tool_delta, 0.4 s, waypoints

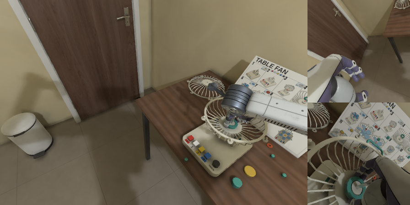R 329 502 405, 0 100 0, 84 0 54, 44, tips 14 16 124, 24 75 125, 6 76 125, -10 43 56, -22 42 51. L -403 212 223, 1 100 0, -18 0 -98, 26, tips 15 -26 124, 24 -67 126, 6 -67 125, -10 -40 66, -22 -39 59. Base. Head 10 44. Camera 637, 0 69 72, 100 0 0

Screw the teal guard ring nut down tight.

R498500500500499500501t500498500i500502500m500501500r500500500l500500500 L501501500500500500501t500500500m500500500r500500500l501500499 B500500500
